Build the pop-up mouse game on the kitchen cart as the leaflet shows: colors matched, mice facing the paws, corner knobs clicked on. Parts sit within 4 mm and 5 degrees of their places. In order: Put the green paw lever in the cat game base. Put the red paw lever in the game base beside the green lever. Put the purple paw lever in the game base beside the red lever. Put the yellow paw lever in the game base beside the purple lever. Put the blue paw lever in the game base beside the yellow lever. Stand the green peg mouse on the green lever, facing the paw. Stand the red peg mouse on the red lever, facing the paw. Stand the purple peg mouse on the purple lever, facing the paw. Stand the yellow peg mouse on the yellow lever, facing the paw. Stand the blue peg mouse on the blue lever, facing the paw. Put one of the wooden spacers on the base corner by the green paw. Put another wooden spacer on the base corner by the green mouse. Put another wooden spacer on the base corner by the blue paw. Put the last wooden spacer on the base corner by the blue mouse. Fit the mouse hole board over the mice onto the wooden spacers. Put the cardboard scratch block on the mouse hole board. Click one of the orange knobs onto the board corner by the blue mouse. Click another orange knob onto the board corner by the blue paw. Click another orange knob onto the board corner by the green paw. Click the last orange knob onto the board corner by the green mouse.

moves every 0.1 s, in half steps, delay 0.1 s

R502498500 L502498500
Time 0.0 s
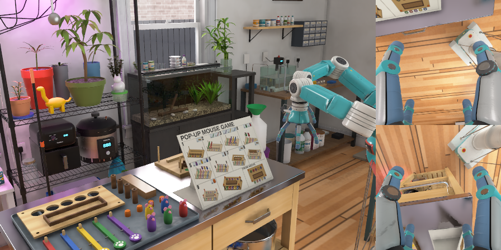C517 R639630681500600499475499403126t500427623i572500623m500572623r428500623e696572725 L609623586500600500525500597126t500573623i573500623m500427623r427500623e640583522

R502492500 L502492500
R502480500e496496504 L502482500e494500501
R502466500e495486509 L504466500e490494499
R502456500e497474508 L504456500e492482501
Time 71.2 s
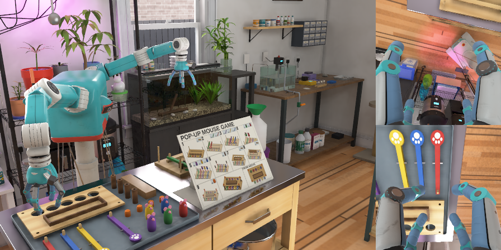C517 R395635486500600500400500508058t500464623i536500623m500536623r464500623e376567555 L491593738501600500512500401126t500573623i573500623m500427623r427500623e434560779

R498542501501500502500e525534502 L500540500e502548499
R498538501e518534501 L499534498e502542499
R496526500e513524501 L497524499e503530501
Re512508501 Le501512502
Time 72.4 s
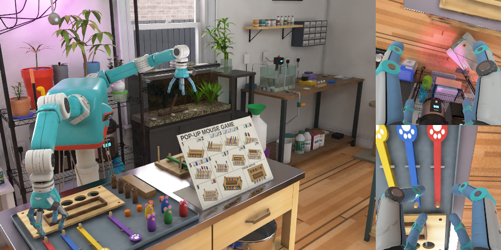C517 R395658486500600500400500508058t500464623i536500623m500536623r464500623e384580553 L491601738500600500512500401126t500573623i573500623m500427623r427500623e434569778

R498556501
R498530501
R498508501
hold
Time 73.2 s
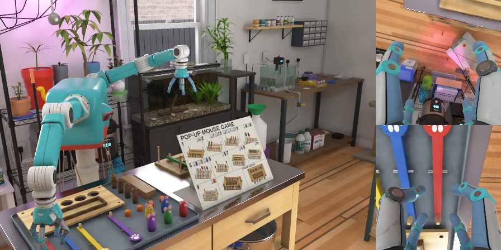C517 R395667486500600500400500508053t500467623i534500623m500533623r467500623e387586552 L491601738500600500512500401126t500573623i573500623m500427623r427500623e434569778

R501520502t500504500i495500500m500495500r505500500
R498518501t500504500i495500500m500496500r505500500
R498518501t500504500i495500500m500496500r505500500
R500518500t500504500i495500500m500496500r505500500
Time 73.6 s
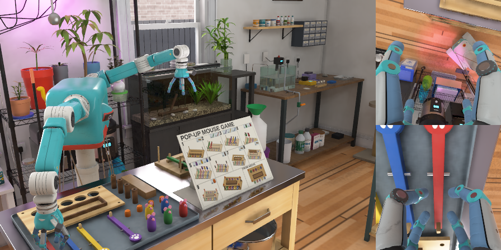C517 R395672486500600500400500508043t500472623i528500623m500528623r472500623e388589552 L491601738500600500512500401126t500573623i573500623m500427623r427500623e434569778

R499514498t500504500i495500500m500496500r505500500
R497508499t500504500i495500500m500496500r505500500
R498502501502500499500t500504500i495500500m500496500r505500500
Rt500504500i495500500m500496500r505500500
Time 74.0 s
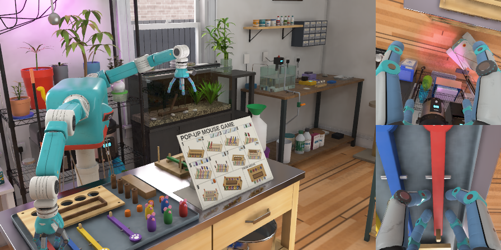C517 R395674486500600500400500508034t500477623i523500623m500524623r477500623e388591552 L491601738500600500512500401126t500573623i573500623m500427623r427500623e434569778

Rt500504500i495500500m500496500r505500500
Rt500504500i495500500m500495500r505500500
Rt500504500i497500500m500495500r505500500
Rt500505500i500500499m500495500r500500499
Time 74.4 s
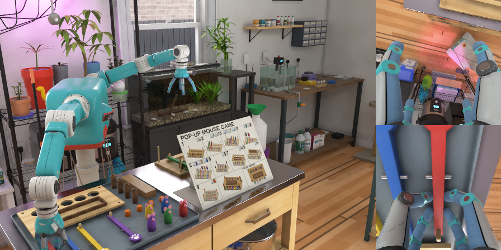C517 R395674486500600500400500508025t500481623i520500624m500519624r481500624e388592552 L491601738500600500512500401126t500573623i573500623m500427623r427500623e434569778

Rt500502499i495500498m500497499r505500498
Rt500507497i486500494m500489495r513500494
Rt500511493i479500490m500482490r520500490
Rt500513493i479500489m500481489r520500489
hold
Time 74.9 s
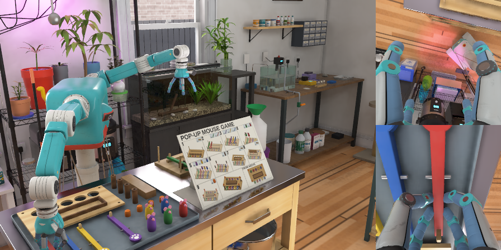C517 R395674486500600500400500508021t500483622i517500623m500517622r483500623e388592552 L491601738500600500512500401126t500573623i573500623m500427623r427500623e434569778

R498496501i481500490m500483491r519500490
R498492501
R500482500
R500460500
R500436500
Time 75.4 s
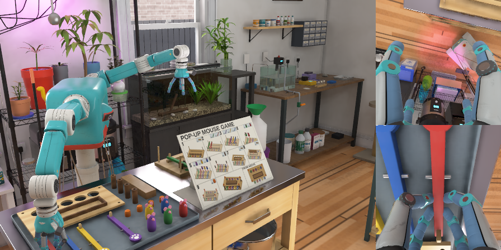C517 R396672486500600500400500508021t500483622i517500623m500517622r483500623e387588552 L491601738500600500512500401126t500573623i573500623m500427623r427500623e434569778

R500412500
R502400505
R511410530
R522428556
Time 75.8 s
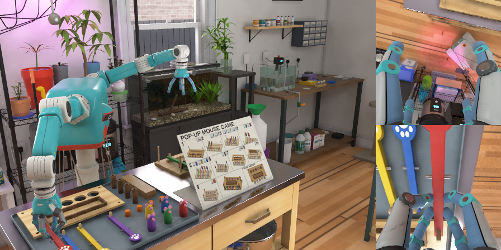C517 R396653488500600500400500508021t500483622i517500623m500517622r484500623e381573555 L491601738500600500512500401126t500573623i573500623m500427623r427500623e434569778

R534452577
R540474590e454434535
R540490596e464446533
R541496598501498497500e480454533
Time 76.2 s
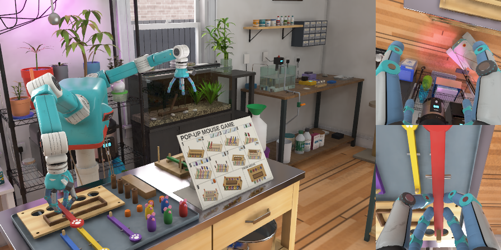C517 R404644505500600500400500508021t500483622i517500623m500517622r484500623e372558563 L491601738500600500512500401126t500573623i573500623m500427623r427500623e434569778

R540498600e488458532
R542498600
R541498598
R538500597
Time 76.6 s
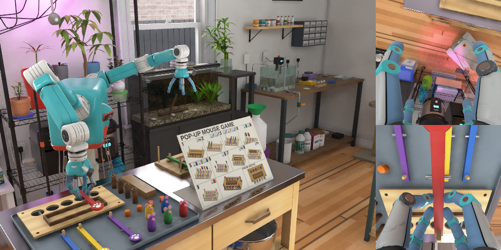C517 R413644527500600500400500507021t500483622i517500623m500517622r484500623e370550569 L491601738500600500512500401126t500573623i573500623m500427623r427500623e434569778

R540498596
R541496598
R541498598
R541498598
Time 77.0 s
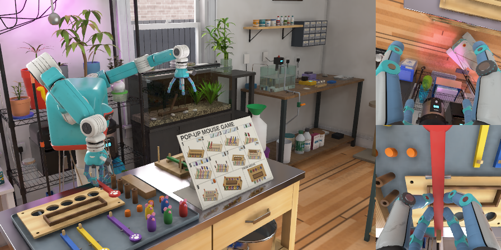C517 R422644549500600500400500507021t500483622i517500623m500517622r484500623e373545574 L491601738500600500512500401126t500573623i573500623m500427623r427500623e434569778

R538498597e512498503
R538498597e504514485
R541496598502498499500e511524475
R540496596e525522478
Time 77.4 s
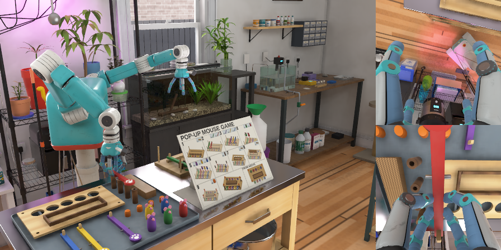C517 R431644570500600500400500507021t500483622i517500623m500517622r484500623e376546572 L491601738500600500512500401126t500573623i573500623m500427623r427500623e434569778

R540498596
R539498594
R534498581
R527498567e537570455
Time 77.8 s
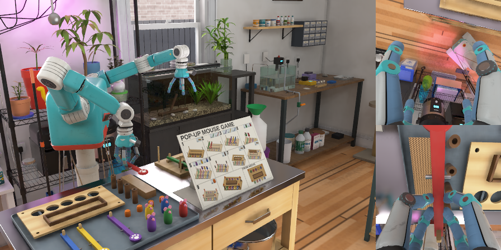C517 R440644591499600500400499506021t500483622i517500623m500517622r484500623e385554567 L491601738500600500512500401126t500573623i573500623m500427623r427500623e434569778

R524498559e536614438
R521498548e538658433
R522498534501500497500e539670450
R521496528
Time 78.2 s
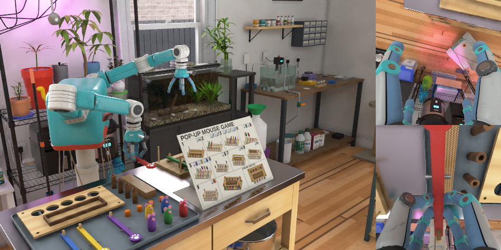C517 R445644603500600500400500506021t500483622i517500623m500517622r484500623e393585554 L491601738500600500512500401126t500573623i573500623m500427623r427500623e434569779

R517498529
R516498530
R515498528
R524498535
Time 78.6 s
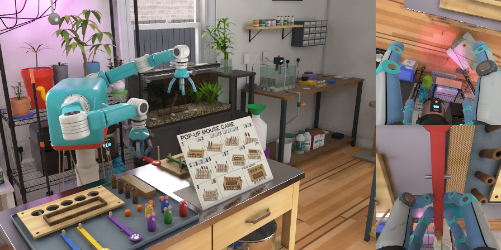C517 R450644609500600500400500506021t500483622i517500623m500517622r484500623e403598555 L491601738500600500512500401126t500573623i573500623m500427623r427500623e434569779

R547498556
R564498575e602542553
R572498580e598510559
R573496577e593496566
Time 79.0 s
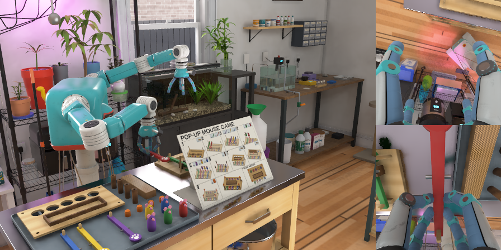C517 R461645622500600500400500506021t500483622i517500623m500517622r484500623e423606566 L491601738500600500512500401126t500573623i573500623m500427623r427500623e434569779

R572496573e583494570
R573496573e573502571
R574496574e569490577
R572502573e561492578
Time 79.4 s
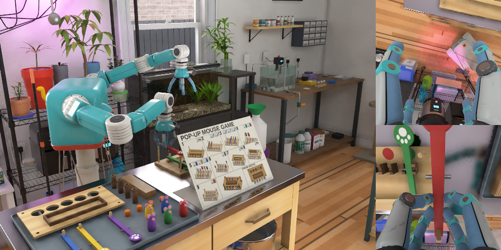C517 R478644639499600500400499506021t500483622i517500623m500517622r484500623e440605582 L491601738500600500512500401126t500573623i573500623m500427623r427500623e434569778

R573508571499500498500e553500581
R566524565
R551548552
R532562534i481499490r518499491
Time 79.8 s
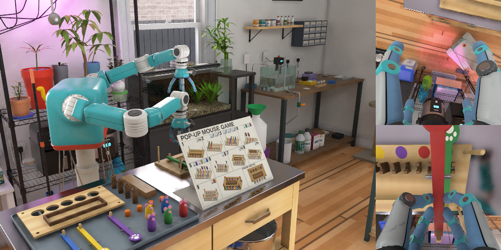C517 R493649654499600500400499506021t500483622i517500623m500517622r484500623e450607599 L491601738500600500512500401126t500573623i573500623m500427623r427500623e434569779

R513560514
R501542502
R497520499
hold
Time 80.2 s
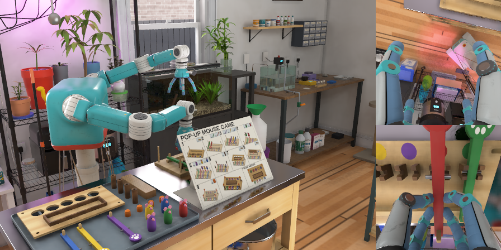C517 R497660656499600500400499506021t500483622i517500623m500517622r483500623e450612601 L491601738500600500512500401126t500573623i573500623m500427623r427500623e434569779

hold
hold
hold
hold
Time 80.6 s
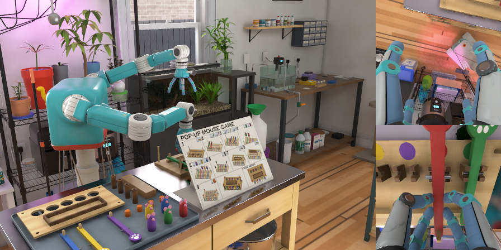C517 R497661657500600500400500506021t500483622i517500623m500517622r483500623e450612601 L491601738500600500512500401126t500573623i573500623m500427623r427500623e434569778

R497494499
hold
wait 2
R496500500
R494504501501500497500
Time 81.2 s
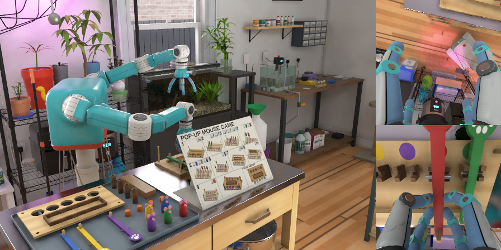C517 R497660657500600500400500506021t500483622i517500623m500517622r483500623e450612601 L491601738500600500512500401126t500573623i573500623m500427623r427500623e434569778

R494510501
R496512500
R498512501
R498510501
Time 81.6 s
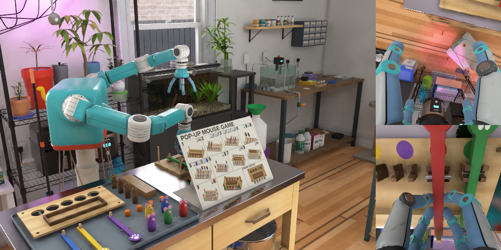C517 R496663657501600500400501506021t500483622i517500623m500517622r483500623e450613601 L491601738500600500512500401126t500573623i573500623m500427623r427500623e434569778

R498512501
R497514499
R497512499i481499490r518499491
R498506501i481499490r518499491
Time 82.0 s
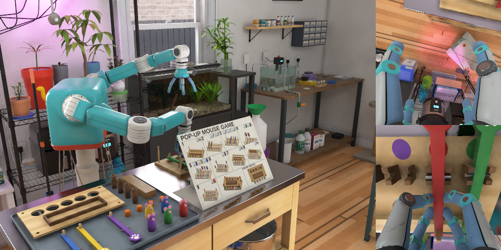C517 R496667657501600500400501506021t500483622i517500623m500517622r483500623e449615601 L491601738500600500512500401126t500573623i573500623m500427623r427500623e434569778

Ri481499490r518499491
Ri481499490r518499491
R497498499i481499490r518499491
Ri481499490r518499491
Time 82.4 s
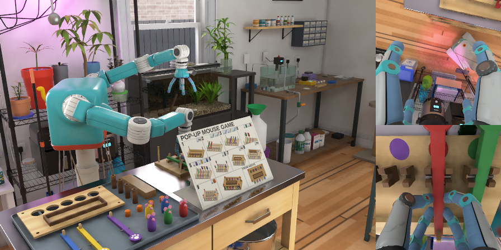C517 R496668657501600500400501506021t500483622i517500623m500517622r483500623e449615601 L491601738500600500512500401126t500573623i573500623m500427623r427500623e434569778

Ri481499490r518499491
Ri481499490r518499491
Rt500506497i490499496m500491496r509499496
Rt500500501i499500500m500499500r501500500
Rt500498500i501500500m500501500r499500500
Rt500498500i503500500m500503500r498500500
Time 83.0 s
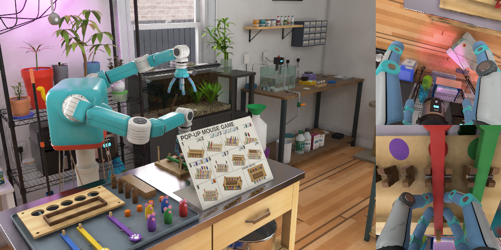C517 R496667657501600500400501506023t500482623i518500623m500518623r482500623e449615601 L491601738500600500512500401126t500573623i573500623m500427623r427500623e434569778

R498482501t500497499i503500499m500503499r497500499
R498456501t500492500i509500500m500508500r491500500
R496428495t500483500i519500499m500519500r481500499
R491408489t500486500i515500500m500515501r484500500
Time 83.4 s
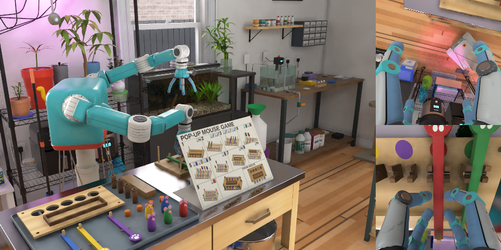C517 R496659656501600500400501506041t500473623i527500623m500527623r474500623e450611600 L491601738500600500512500401126t500573623i573500623m500427623r427500623e434569778

R476414471t500491500r490500500
R455438448m500503500
R441464430i501500500
R434482420
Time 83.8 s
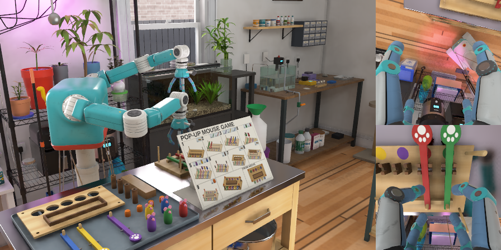C517 R487645646501600500400501506059t500464623i536500623m500536623r464500623e445604588 L491601738500600500512500401126t500573623i573500623m500427623r427500623e434569778

R433492418
R434496420
R434498420501502502500
R432498421
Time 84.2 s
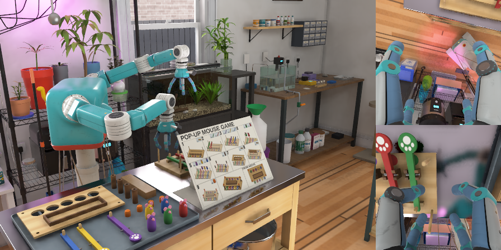C517 R473645628501600501400501507059t500464623i536500623m500536623r464500623e429600570 L491601738500600500512500401126t500573623i573500623m500427623r427500623e434569778

R432502421
R434506420
R438508418499500503500
R441510417
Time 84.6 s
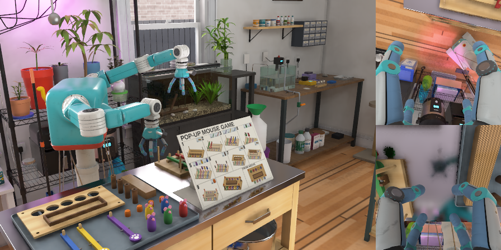C517 R459647610501600500400501507059t500464623i536500623m500536623r464500623e408590558 L491601738500600500512500401126t500573623i573500623m500427623r427500623e434569778

R450510411
R462506403
R472504401
R478504400500502500500
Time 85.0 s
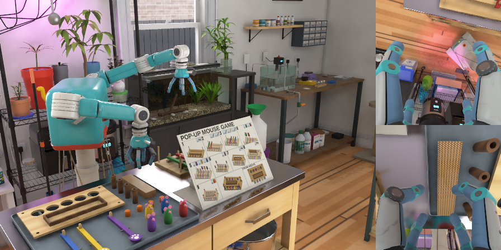C517 R450649590500600500400500507059t500464623i536500623m500536623r464500623e389573557 L491601738500600500512500401126t500573623i573500623m500427623r427500623e434569778

R481504397
R483504396
R483504396498500501500
R483504396
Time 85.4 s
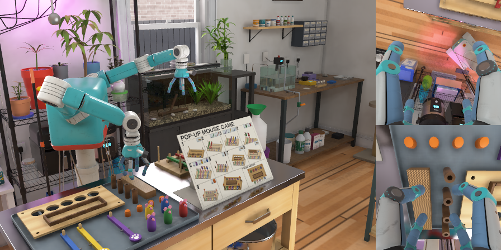C517 R447650570500600501400500508059t500464623i536500623m500536623r464500623e383565559 L491601738500600500512500401126t500573623i573500623m500427623r427500623e434569778

R483502398
R483502398
R483504398
R482508399
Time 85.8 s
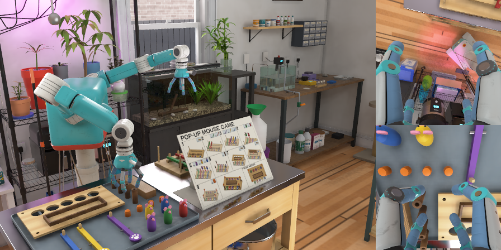C517 R443651544500600500400500508059t500464623i536500623m500536623r464500623e381563560 L491601738500600500512500401126t500573623i573500623m500427623r427500623e434569778

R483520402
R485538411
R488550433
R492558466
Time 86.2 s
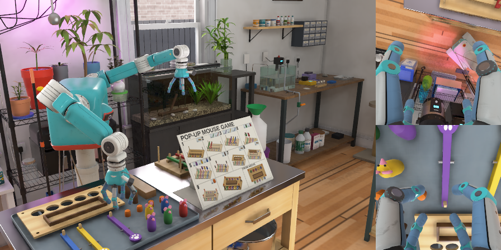C517 R440659525500600501400500508059t500464623i536500623m500536623r464500623e385571557 L491601738500600500512500401126t500573623i573500623m500427623r427500623e434569779

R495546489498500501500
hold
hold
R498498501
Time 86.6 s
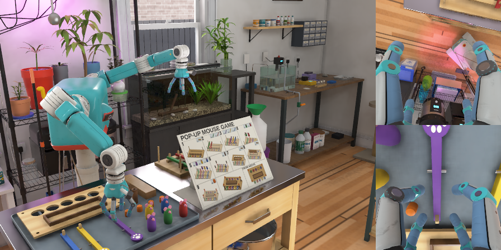C517 R440665524500600500400500508059t500464623i536500623m500536623r464500623e387574556 L491601738500600500512500401126t500573623i573500623m500427623r427500623e434569778

hold
R500498509
R501496526
R499496538
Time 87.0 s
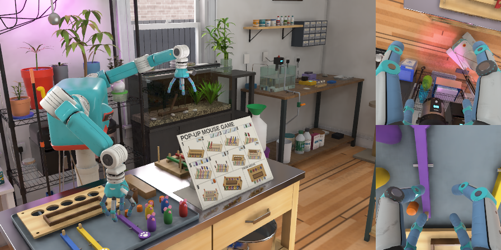C517 R440665526500600500400500508059t500464623i536500623m500536623r464500623e386573556 L491601738500600500512500401126t500573623i573500623m500427623r427500623e434569778

R497496538
R499498527
R499498512
hold
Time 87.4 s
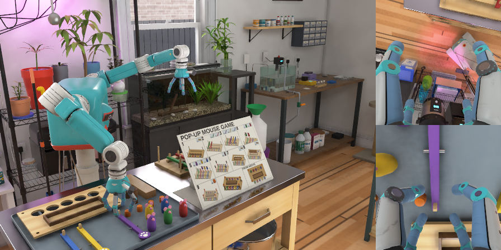C517 R440665532500600500400500508059t500464623i536500623m500536623r464500623e385571557 L491601738500600500512500401126t500573623i573500623m500427623r427500623e434569778

hold
R500506500t500504500i496500500m500496500r504500500
R500516500m500495500
R497520499t500504500i496500500r504500500
R497518499t500504500i496500500m500495500r504500500
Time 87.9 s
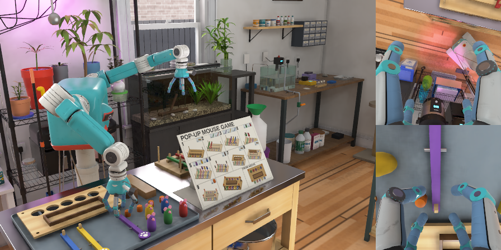C517 R440668532500600500400500508052t500467623i533500623m500533623r467500623e386573556 L491601738500600500512500401126t500573623i573500623m500427623r427500623e434569778

R498518501t500504500i496500500m500496500r504500500
R498518501t500504500i496500500m500496500r504500500
R497516499t500504500i496500500m500496500r504500500
R497516499t500504500i496500500m500496500r504500500
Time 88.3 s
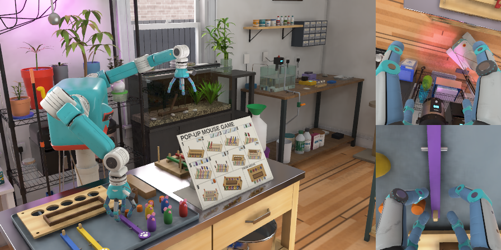C517 R440672532500600500400500508043t500472623i529500623m500528623r471500623e387575555 L491601738500600500512500401126t500573623i573500623m500427623r427500623e434569778

Rt500504500i496500500m500496500r504500500
R500500500t500504500i496500500m500496500r504500500
Rt500504500i496500500m500496500r504500500
Rt500504500i496500500m500496500r504500500
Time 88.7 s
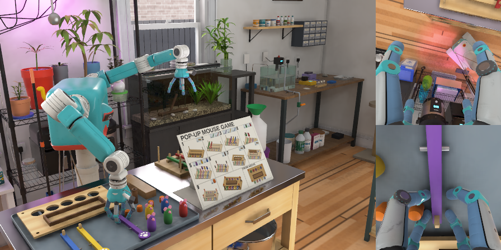C517 R440674532500600500400500508034t500476623i525500623m500524623r476500623e388576555 L491601738500600500512500401126t500573623i573500623m500427623r427500623e434569778

Rt500504500i496500500m500496500r504500500
Rt500504500i496500500m500495500r504500500
Rt500504500i496500500r504500500
Rt500499500i496500500m500501500r504500500
Ri496500500m500501500r504500500
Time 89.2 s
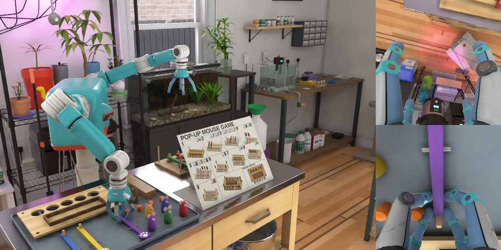C517 R440674532500600500400500508027t500480623i519500623m500521624r481500623e388576555 L491601738500600500512500401126t500573623i573500623m500427623r427500623e434569778

Rt500501499i499500500m500498499r501500500
Rt500507498i493500497m500490497r507500497
R498496501t500512495i485500492m500483492r514500492
R498492501t500515493i480500489m500479489r519500489
R497482499m500481490
R500460500i482500491
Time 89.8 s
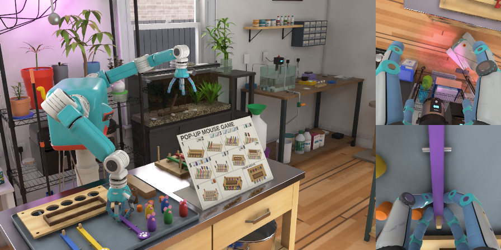C517 R440673532500600500400500508021t500483622i517500622m500517622r483500622e387575555 L491601738500600500512500401126t500573623i573500623m500427623r427500623e434569778

R500438500r517500491
R498416501
R500404504e470458516
R501408528
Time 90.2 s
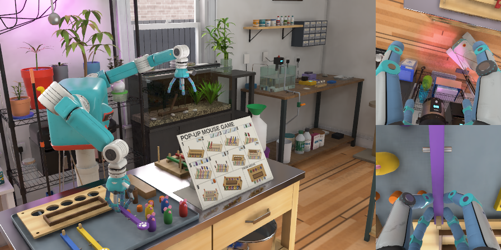C517 R440659532500600500400500508021t500483622i517500622m500517622r483500622e382567558 L491601738500600500512500401126t500573623i573500623m500427623r427500623e434569778

R501424556
R502450580
R503474597
R504490603502498499500
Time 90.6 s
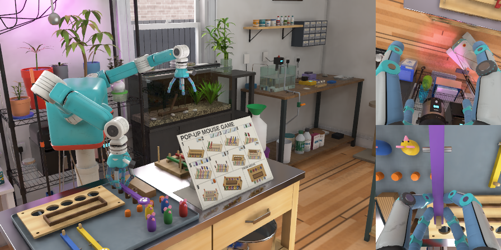C517 R440645547500600500400500508021t500483622i517500622m500517622r483500622e377559562 L491601738500600500512500401126t500573623i573500623m500427623r427500623e434569778

R504496603
R502498604
R503498606
R504496603
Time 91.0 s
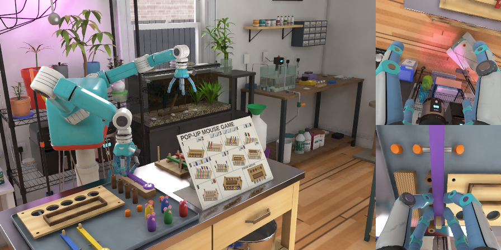C517 R441644570500600500400500507021t500483622i517500622m500517622r483500622e378557563 L491601738500600500512500401126t500573623i573500623m500427623r427500623e434569778

R504496603
R502498604
R503498606
R505498605
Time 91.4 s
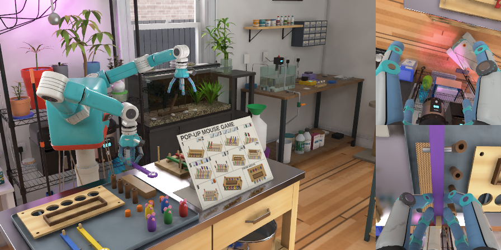C517 R442644593500600499400500507021t500483622i517500622m500517622r483500622e385566559 L491601738500600500512500401126t500573623i573500623m500427623r427500623e434569778

R508498603502500499500
R522498600e605628491
R537496595
R555496590500498500500
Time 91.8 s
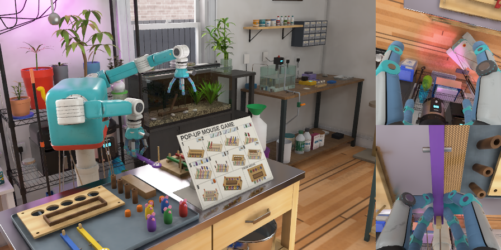C517 R445645612500600500400500507021t500483622i517500622m500517622r483500622e400585556 L491601738500600500512500401126t500573623i573500623m500427623r427500623e434569779

R563498584
R567498578
R570498574
R573498573e576510569
